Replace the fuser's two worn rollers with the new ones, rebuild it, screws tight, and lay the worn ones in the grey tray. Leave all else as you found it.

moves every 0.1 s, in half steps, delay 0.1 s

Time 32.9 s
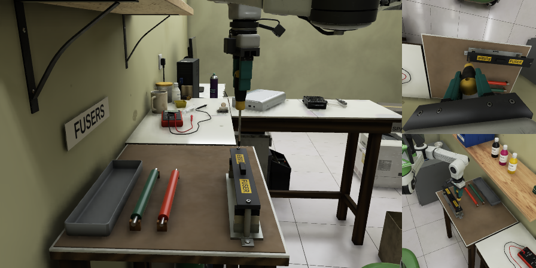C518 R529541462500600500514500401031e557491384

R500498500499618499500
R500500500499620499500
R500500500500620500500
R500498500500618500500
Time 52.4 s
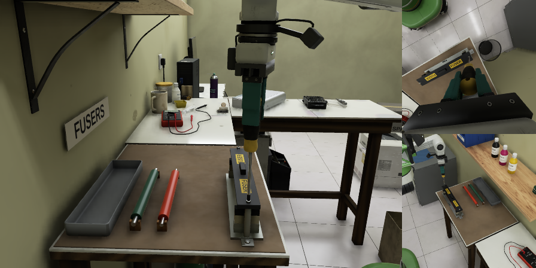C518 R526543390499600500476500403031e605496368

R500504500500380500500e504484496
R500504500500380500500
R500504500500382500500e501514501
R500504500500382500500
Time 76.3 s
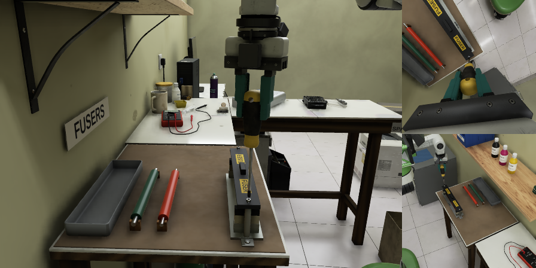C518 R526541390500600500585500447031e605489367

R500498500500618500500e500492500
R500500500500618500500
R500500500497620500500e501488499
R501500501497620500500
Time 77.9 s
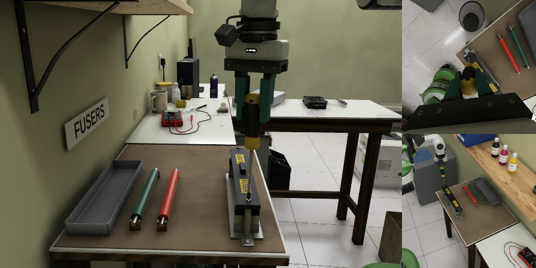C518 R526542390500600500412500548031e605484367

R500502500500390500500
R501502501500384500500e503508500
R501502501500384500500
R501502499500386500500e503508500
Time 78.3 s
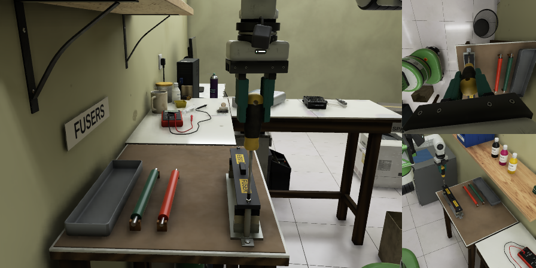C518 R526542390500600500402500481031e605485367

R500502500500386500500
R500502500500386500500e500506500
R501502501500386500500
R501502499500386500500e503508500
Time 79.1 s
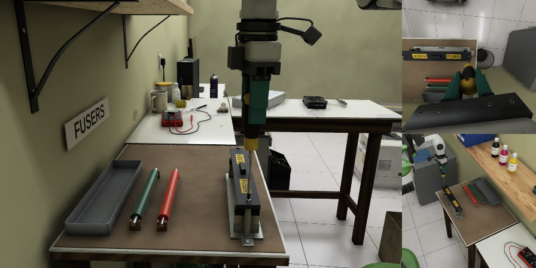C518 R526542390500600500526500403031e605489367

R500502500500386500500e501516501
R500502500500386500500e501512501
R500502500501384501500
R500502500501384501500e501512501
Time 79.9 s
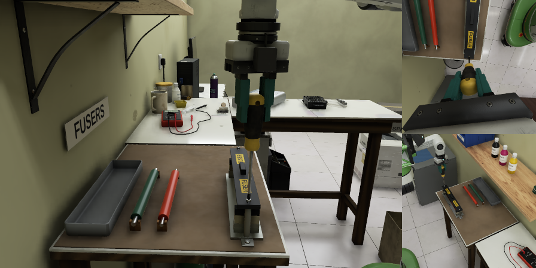C518 R526542390499600499595501532031e605494368

R500502500500432500500
R501502501500472500500
hold
hold
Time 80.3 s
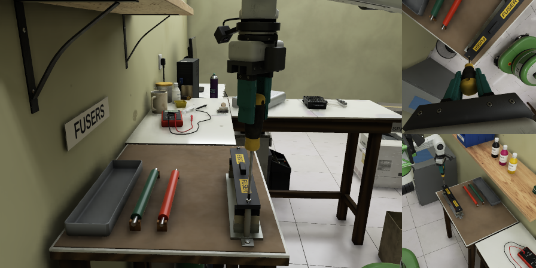C518 R526542390499600499567501574031e605496368

hold
R500496500501500499506
R500488500
R500480500
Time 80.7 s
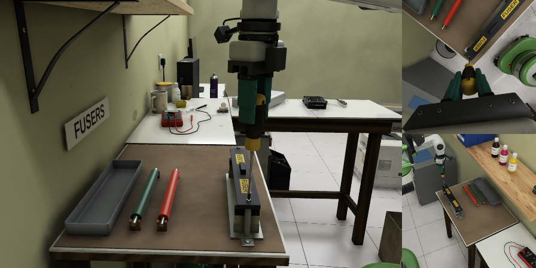C518 R526542390500600500567501574031e605496368

R500478503499504501500
R500484508499516501500
R501490516500532503500e506492497
R503494527500552506500e507494499
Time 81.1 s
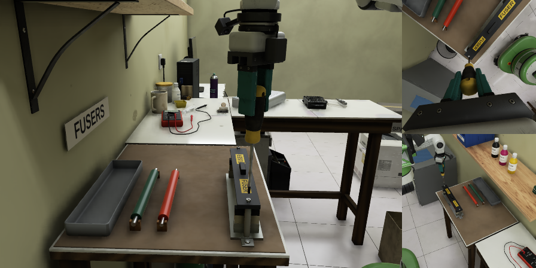C518 R526538391499600499570501571031e604494368

R506492536498570507500e507494499
R505494547497584508500e503496500
R503494557494592508500e499494499
R504496567494598508500e490498501
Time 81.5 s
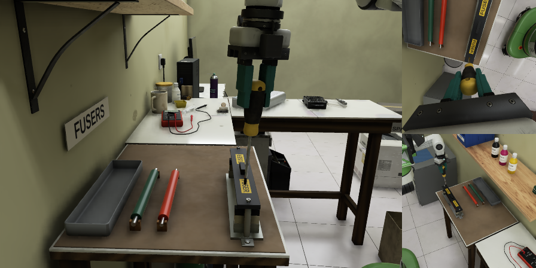C518 R527537398494600500595506531032e606493368

R504500570493600507500e489500500
R504502572491598508500e486498499
R503500574491598508500
R503500577490598507500
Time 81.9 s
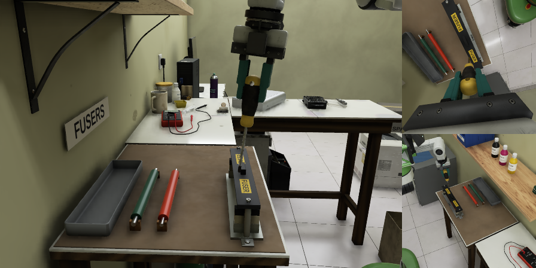C518 R528537412488599500591511461032e603493368

R503502579490598504500
R498502586487598501500e430484510
R494502590483598497500e404498520
R489502597479598495500e380500532
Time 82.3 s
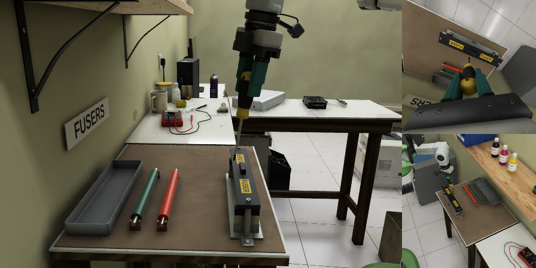C518 R528538429486599502543508410032e593491369

R488504601478596493500e365504551
R486502603475596493500e360502564
R485502601475596493500e365494575
R486508597475594493500e376496584
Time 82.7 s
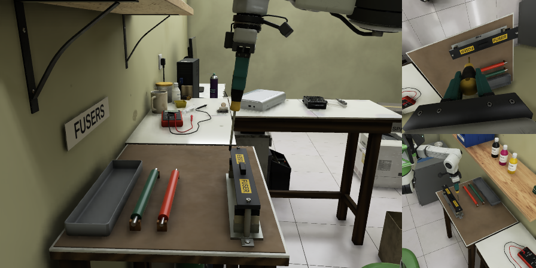C518 R525538449489599494474491404032e566492379

R488514593475594493500e389488589
R497534582472594493500e405484588
R504554567468592494500e416462583
R515574552468590497500e430464584
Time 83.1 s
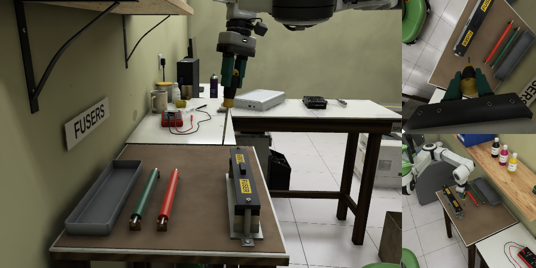C518 R523542469486598483419479445032e542489397

R518582540468584497500e440484583
R519578529473570498500e456506573
R513568523482552498500
R506556530492534494500
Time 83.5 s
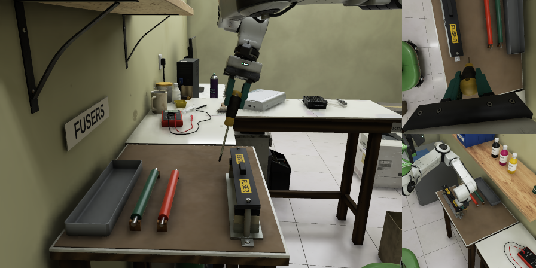C518 R526559478475593472403475506032e529486414

R498548545502518487500
R494542558508508482500
R492544562512504481506
R492552562515500478500
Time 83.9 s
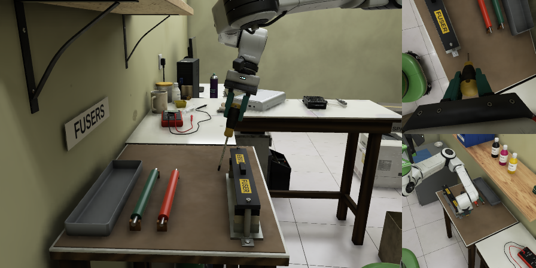C518 R526568487476594475405482524032e526491423

R494556558515500478500
R496556555516500482500e509560516
R498558551516500485500e512562513
R501560543516500488500
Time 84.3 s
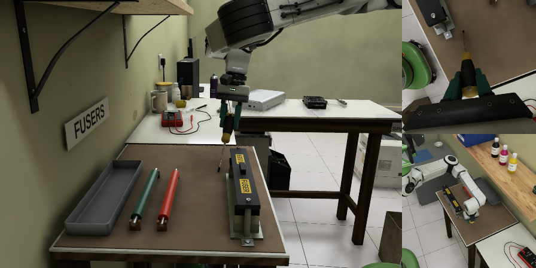C518 R525580499490598483403494524032e526502428

R503562535516500491500
R503556527513500493500
R502546520509500495500
R502538514510500496500
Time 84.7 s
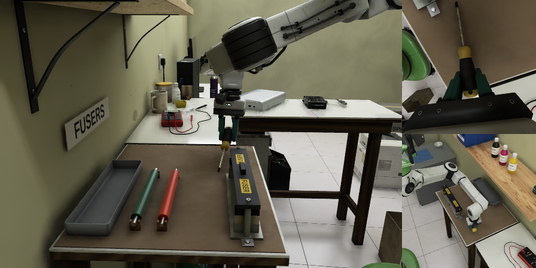C518 R525592506497600493403499524032e529513431

R502536509509500498500
R501534507507498499500
R501530507506500497513
hold
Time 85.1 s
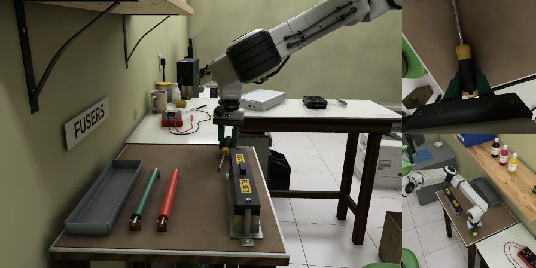C518 R526600509499600498403499523032e531519431

R501504501
R500500500
hold
hold
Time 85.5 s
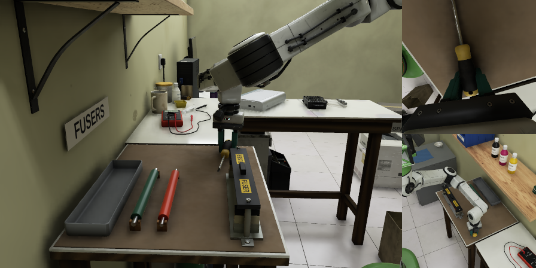C518 R526602509500600499403500524037e532520431

hold
hold
hold
R500492500
R500484500
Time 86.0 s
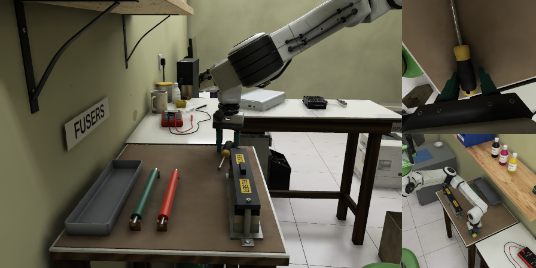C518 R526602509500600499403500524045e532520431

R500472500
R500460500500498500515e490476495
R500446497500496500500e489468491
R500432492500492500500e491464484
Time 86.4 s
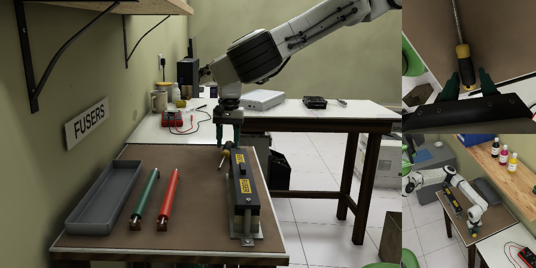C518 R526597509500600499403500523045e531517430

R501418477500482500500
R502412460500470500500
R501422436500458500500
R502440417500448500500
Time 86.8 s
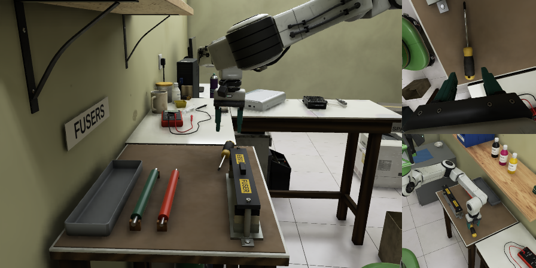C518 R526581505500600500401500511060e531510423

R504462401500440500500e553486404
R503482394500436500500e565492405
R503494391499436499500e574496407
R503498391499436499500
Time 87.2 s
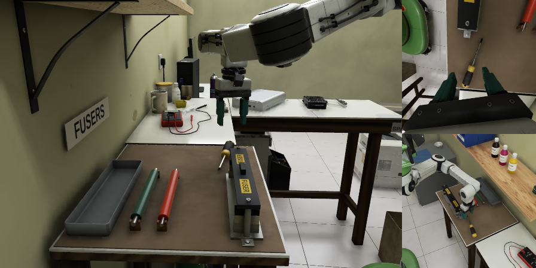C518 R526572485499600500405499470060e541507404

R503500394500436500500
R503500394500438500500
R501500392500438500500
R503498391500436500500
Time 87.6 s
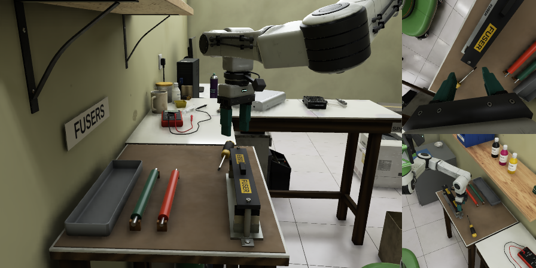C518 R527572463500600500428500430060e560507387

R504500393500436500500e594496451
R503500394500438500500e589496461
R501504395499440499500e583498469
R502512405500444500500e574504480
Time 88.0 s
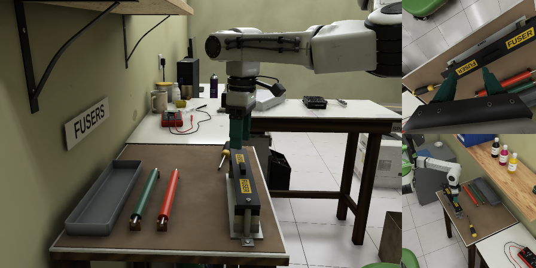C518 R527572440500600500467500406060e580507376

R501532436500462500500
R501548469500482500500
R500544492
R500530500499500501460
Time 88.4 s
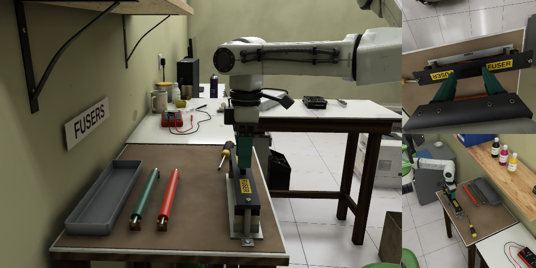C518 R527578426500600501495501400060e591510374

R501514501497500500460
R500506500500500500460
hold
R500500500500500500460
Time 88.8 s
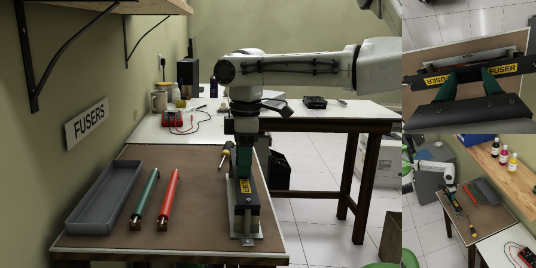C518 R527582426500600500496500400051e592512375

R499500501500500500460
R500500500500500500490
R500500500500500500490
R500500500500500500490
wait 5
R500498500
R500494500
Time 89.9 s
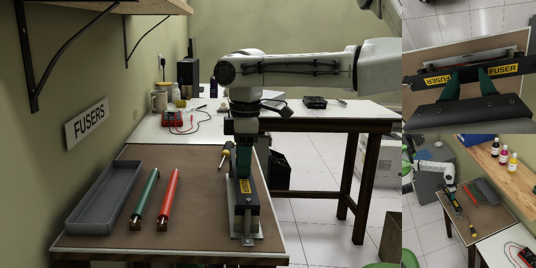C518 R527582426500600500496500400043e592513375

R501490501
R501490501
R500492500
R500494500
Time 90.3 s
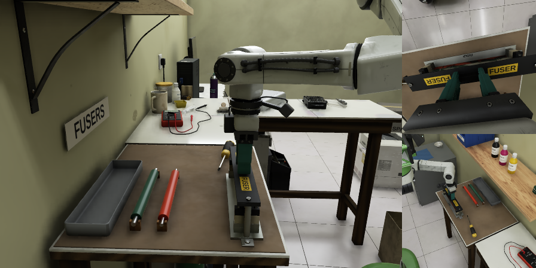C518 R527581426500600500496500400043e592512375

R500492500
R500488500
R500490500
hold
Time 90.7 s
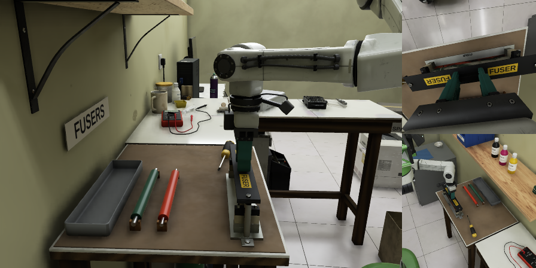C518 R527579426500600500496500400043e592511374

hold
R494488508
R484480521
R466486540
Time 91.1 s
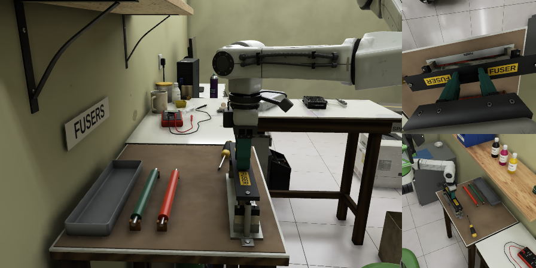C518 R526577427500600500496500400043e591511374

R451496556
R436500573e405508539
R429502582e398506548
R433506589
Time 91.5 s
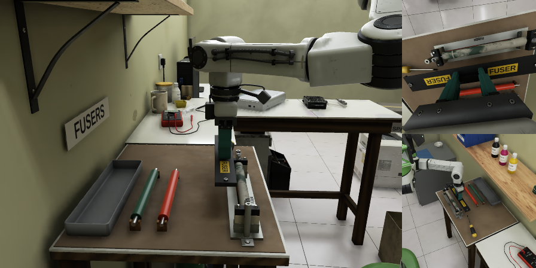C518 R515576439500600500496500400043e576512380

R440510594
R451516597
R461522602
R473528604e433520572
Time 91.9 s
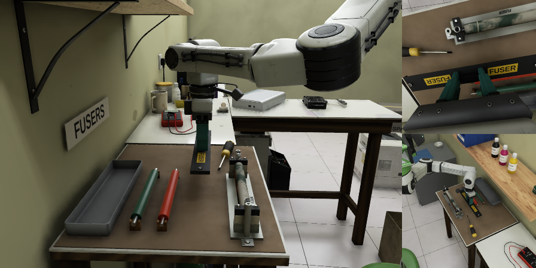C518 R504579459501600500496500400043e557515393

R483534603e441518574
R491540593
R493544580
R495552554
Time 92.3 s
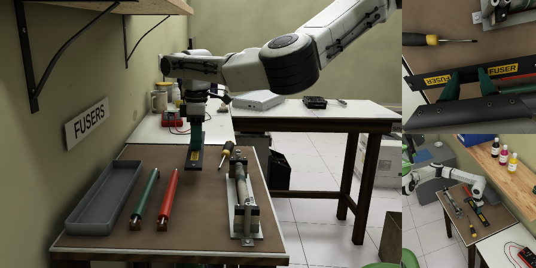C518 R500587480500600500496500400043e545520408

R497554530
R500548511
R500536503
R500524500
